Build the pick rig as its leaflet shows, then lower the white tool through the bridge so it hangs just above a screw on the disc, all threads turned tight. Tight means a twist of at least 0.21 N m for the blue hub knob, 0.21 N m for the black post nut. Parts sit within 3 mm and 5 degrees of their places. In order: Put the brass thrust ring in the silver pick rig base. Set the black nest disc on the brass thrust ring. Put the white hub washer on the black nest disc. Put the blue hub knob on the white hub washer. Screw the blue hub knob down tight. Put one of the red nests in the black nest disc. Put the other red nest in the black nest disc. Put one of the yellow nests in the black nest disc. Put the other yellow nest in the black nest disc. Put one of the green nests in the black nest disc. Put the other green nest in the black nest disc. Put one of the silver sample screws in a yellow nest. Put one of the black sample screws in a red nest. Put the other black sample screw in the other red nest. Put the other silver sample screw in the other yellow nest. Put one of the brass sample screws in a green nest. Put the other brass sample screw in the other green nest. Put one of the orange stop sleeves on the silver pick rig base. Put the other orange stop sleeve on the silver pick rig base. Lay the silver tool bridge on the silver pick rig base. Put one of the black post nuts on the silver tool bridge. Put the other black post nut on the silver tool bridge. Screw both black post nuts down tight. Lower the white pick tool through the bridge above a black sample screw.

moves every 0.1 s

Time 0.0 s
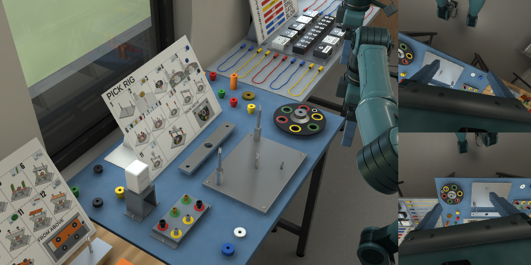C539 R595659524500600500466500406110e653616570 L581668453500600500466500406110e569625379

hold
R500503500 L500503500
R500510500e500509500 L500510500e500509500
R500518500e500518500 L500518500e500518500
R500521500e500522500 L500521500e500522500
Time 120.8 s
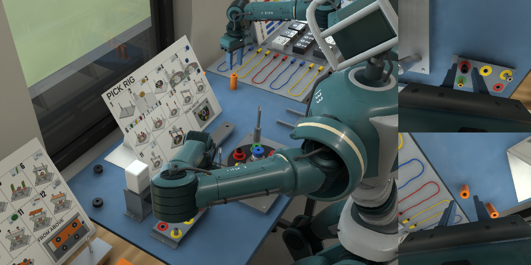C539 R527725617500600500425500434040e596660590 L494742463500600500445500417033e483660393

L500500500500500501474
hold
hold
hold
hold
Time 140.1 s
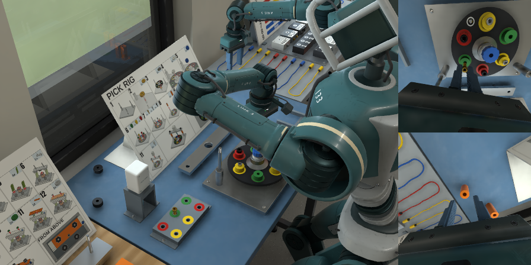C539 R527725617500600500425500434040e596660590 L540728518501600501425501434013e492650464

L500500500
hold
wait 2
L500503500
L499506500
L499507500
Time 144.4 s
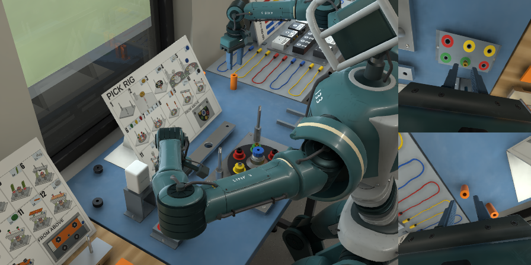C539 R527725617500600500425500434040e596660590 L477734459500600501444501417030e487661385

L500501500
hold
hold
L500507500
L500514500
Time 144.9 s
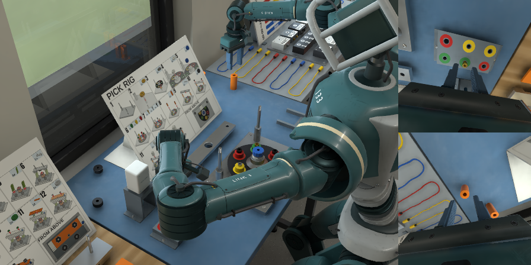C539 R527725618500600500425500434040e596660590 L477737459499600501444500417030e487661386

L500516500
L500513500
L500508499e499499502
hold
hold
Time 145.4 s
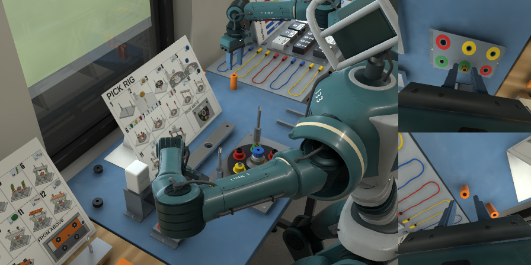C539 R527725617500600500425500434040e596659590 L477742458499600501444500417030e486662387

L501500500500500499470
hold
hold
hold
hold
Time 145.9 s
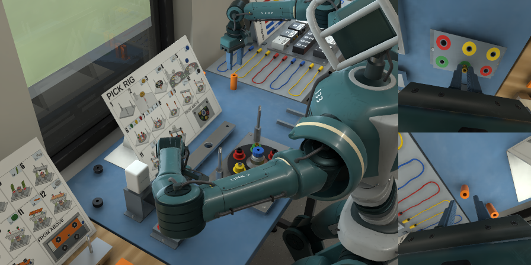C539 R527725617500600500425500434040e596660590 L477742458500600501444501417013e486662387

hold
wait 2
L500491500
L501481501
L507474504500498500500
L514472508500496500500
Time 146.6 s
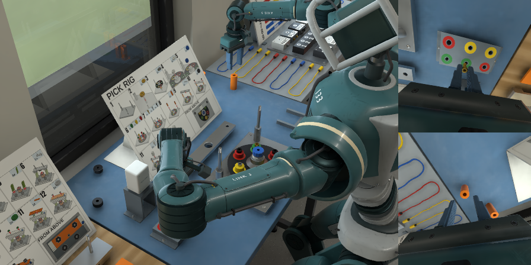C539 R527725617500600500425500434040e596659590 L478735459500600501445501416013e487660386

L526479514500493500500
L536488519500491500500
L542493522500490500500e490490525
L545493523500489499500e489489529
L546494523500488499500e489489535
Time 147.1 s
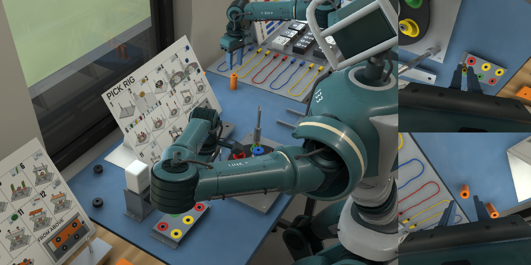C539 R527725618500600500425500434040e596660590 L500727469500600501462500408013e483655396

L546494523500488499500
L545494523500488500500
L545494523500488500500
L546494523501488499500e498490551
L544495522501489499500e502490551
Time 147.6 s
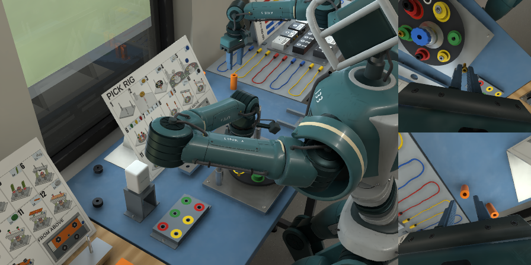C539 R527725618500600500425500434040e596659590 L525724481500600500483500402013e479650421

L539498520500490499500e504494548
L532503517500492499500e506497542
L520509511501494500500e504505529
L511514506e502508518
L504510502
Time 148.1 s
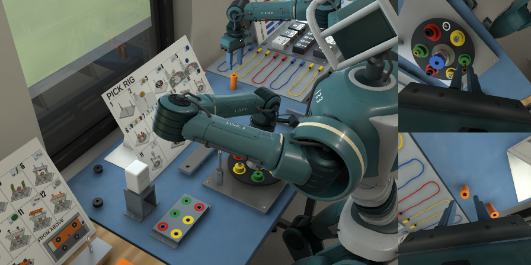C539 R527725617500600500425500434040e596660590 L538728487500600501493501400013e482650440

hold
hold
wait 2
L500500500
R500503500 L500502500
R500509500 L500504500
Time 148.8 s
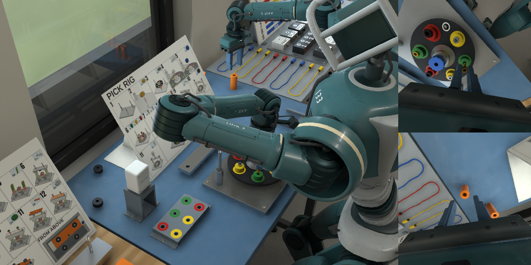C539 R527726617500600500425500434040e596660590 L538729487500600501493501400013e482651441

R500516500 L499506500
R500522500499499500500 L499507500
R500524499 L500510500
R499523499 L500514501
R499519500 L500514500
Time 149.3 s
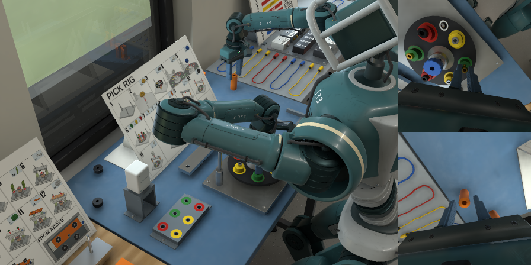C539 R526737617500600499426499433040e595665590 L537734487500600501493501400013e481654442

R500514501 L500511500
R500508500 L501507500
hold
L500501500
R501500501500500500472
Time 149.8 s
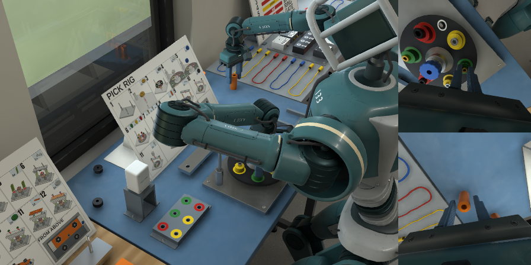C539 R526740617500600499426499433039e594667590 L538736487500600501493501400013e481656443

hold
R500500500
hold
hold
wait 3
L500501500499499500513
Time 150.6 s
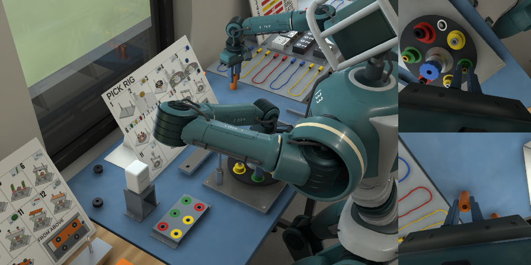C539 R526740617500600499426499433024e594667590 L538736487500600501493501400013e481656443

hold
L500501500500500500500
hold
hold
hold
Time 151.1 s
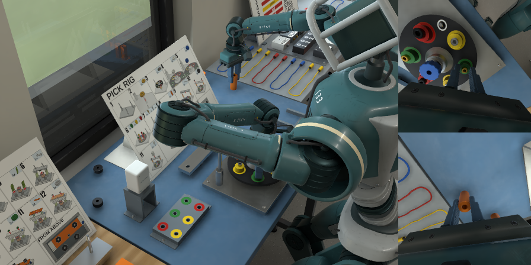C539 R526740617500600499426499433024e594667590 L538737487500600501494501400026e481656443

hold
hold
R500495499 L499495500
R501487497 L498485500
R503479487500499500500 L491474499500499500518
R505474472500497500500 L480465497500498500500
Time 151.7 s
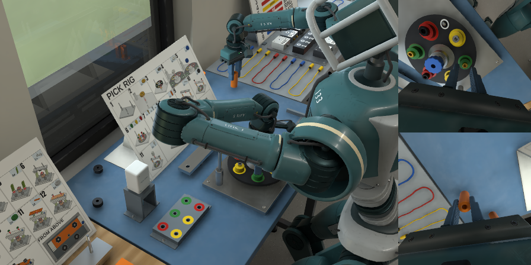C539 R527735615499600499426499433024e597664591 L536731487500600501494501400027e481652440

R507473460500496500500 L471460494500497500500
R509473453499496500500e519481503 L467458494500497500500e501478459
R510474451499496499500e514480501 L464460494500496500500
R510474451499496499500e512483500 L460465493500495500500
R509474451499496500500 L455476492499495500500
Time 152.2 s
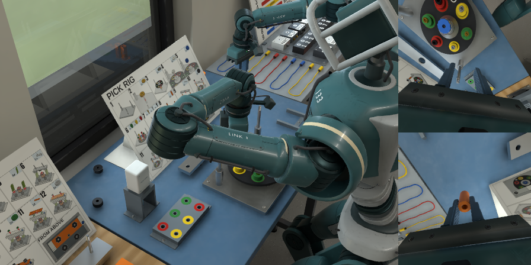C539 R531723594500600500431500428024e606655592 L520711485500600501500501400044e481643418

R508474451499495500500 L450488492499495500500
R509474451500495499500 L447496491499494501500
R509474451500496499500 L446499490500494501500
R509473451499496500500 L445499490500494501500
R509474451499495500500 L445499491500494500500
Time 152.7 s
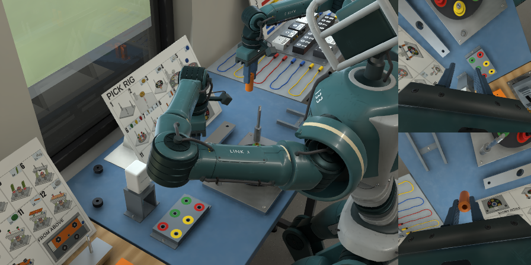C539 R536707565500600500438500422024e607648591 L489705480500600501511501401044e482648404

R508474451499495500500e489481492 L446499491499494500500e501502493
R508474451499496499500 L445499491499494501500
R508479454499496499500 L445498491500496501500
R507488460500496500500 L445499491500498501500
R505500470 L445499491
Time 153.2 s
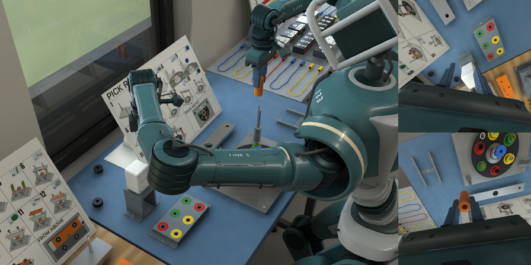C539 R540696541500600500444500417024e600639586 L460705476501600501520501402044e482650403

R503510481499499500500 L446500492
R502513491499499500500 L447505492
L451515493
L458527494
R500500500 L468539496
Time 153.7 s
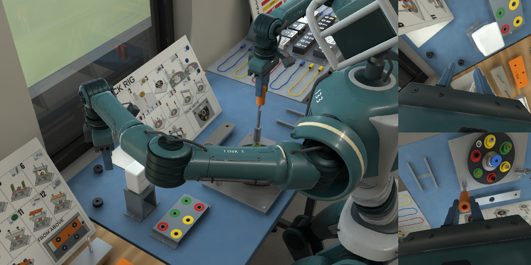C539 R541700535500600499445499416024e597640586 L433710472501600501520501402044e479655412

R500500500 L475547497
L479550498
L483544499
L489533500
L494519501
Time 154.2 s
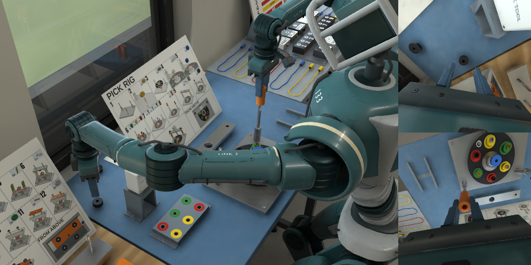C539 R541700535500600499445499416024e597640586 L422733471501600501520501402044e478666420

L498508501
hold
hold
hold
R500503500
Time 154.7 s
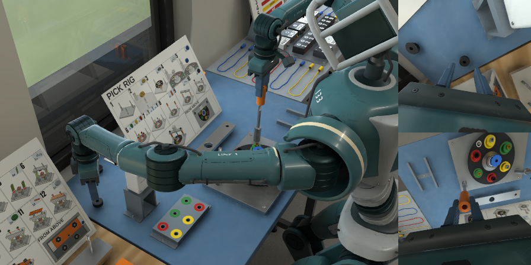C539 R541700535500600499445499416024e597640586 L422735471500600501520501402044e478667421

R500506500
R500508500
R500509500
R500511500e498501499
R500513500 Le499497501
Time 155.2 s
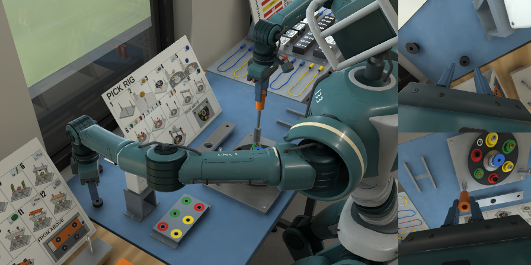C539 R541705535500600500445500416024e596641586 L422735471500600501520501402044e477667420

R500517500
R500520499
R500522500
R500523500
R500524500
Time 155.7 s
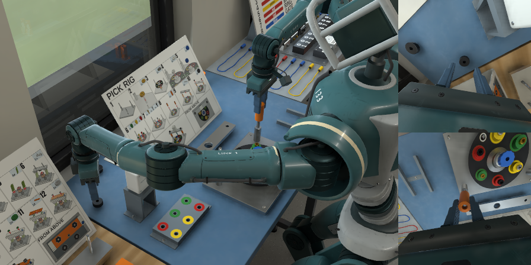C539 R541716535500600499445499416024e594645587 L422735471500600501520501402044e478667421

R500522500
R500517500
R501511500
R501505500
hold
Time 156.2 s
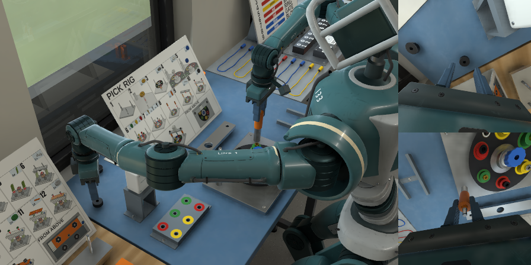C539 R541723535500600499445499416024e593649587 L422735471500600501520501402044e477667421

hold
R501501500500500500514
hold
hold
hold
R499499500
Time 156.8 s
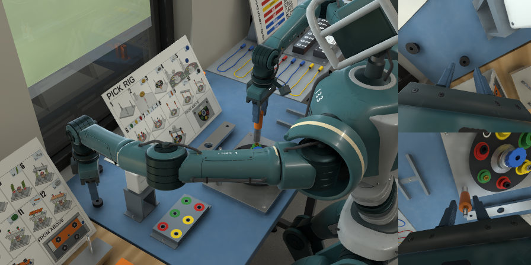C539 R541723535500600499445499416038e593650587 L422735471500600501520501402044e478667421

R499495500
R500490500
R500485500
R499481501
R495475505
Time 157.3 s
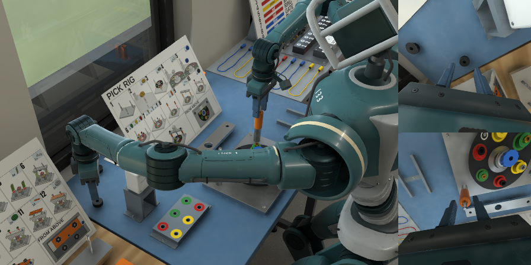C539 R541717535500600499445499416038e594647587 L422735471500600501520501402044e477667421

R491470510500500500503e506486497
R482475520e505490498
R473485530e500498499
R468491538e495503499
R468493542e494504499
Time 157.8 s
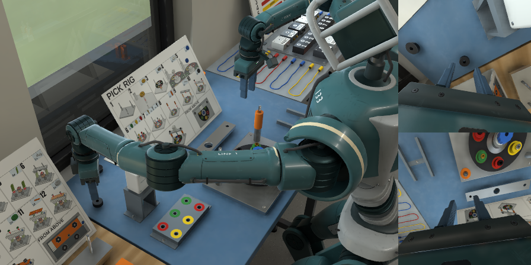C539 R530706548500600499445499416041e595644587 L422735471500600501520501402044e477667421

R469494544e493505499
R471494545e491504498
R472494546502502502500e492501497
R473494548504504505500
R474493549506506507500
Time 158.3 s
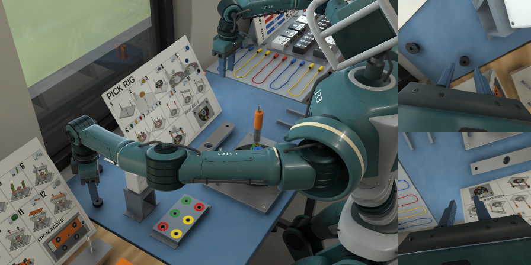C539 R515702572497600501443499418041e591646585 L422735471500600501520501402044e477667421

R475494550506507508500
R476494551506507508500
R477496552507507507500
R479504550507507507500
R481515548507507507500
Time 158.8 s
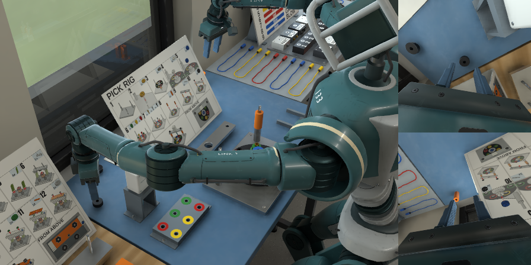C539 R504700597486598511434499425041e586649584 L422735471500600501520501402044e477667421

R483525546507506506500
R485532542506505506500
R488539535505505505500
R491541528505504504500
R494534518
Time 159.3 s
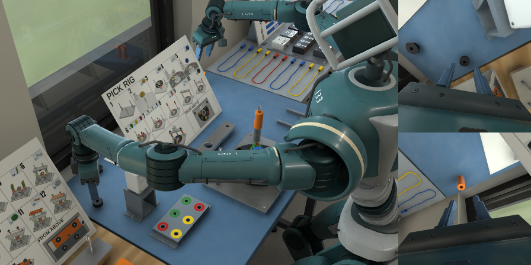C539 R496718620478595523426500433041e579660583 L422735471500600501520501402044e477667421

R496525510502501502500
R498513504
hold
R500500500
hold
R500501500
